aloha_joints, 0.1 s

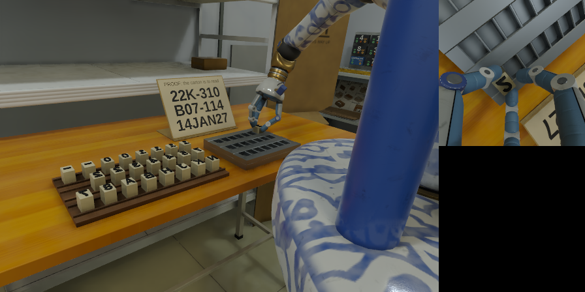R joints 7 66 25 64 -1 65 -58, 596 147 55, -23 34 -91, 44 87 21, 24, tips 0 -23 146, 13 7 143, -20 11 146. Torso joints 519. Base. Camera -266 293 315, 93 -3 -37, -2 -100 5
[0.115, 1.145, 0.432, 1.113, -0.024, 1.131, -1.012, 0.17, 0.000, -0.023, 0.146, 0.013, 0.007, 0.143, -0.020, 0.011, 0.146, 0.519, 0.000, 0.000, 0.000]

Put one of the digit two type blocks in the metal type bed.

[0.115, 1.145, 0.432, 1.113, -0.024, 1.131, -1.012, 0.22, 0.000, -0.025, 0.146, 0.016, 0.009, 0.143, -0.023, 0.013, 0.147, 0.519, 0.000, 0.000, 0.000]
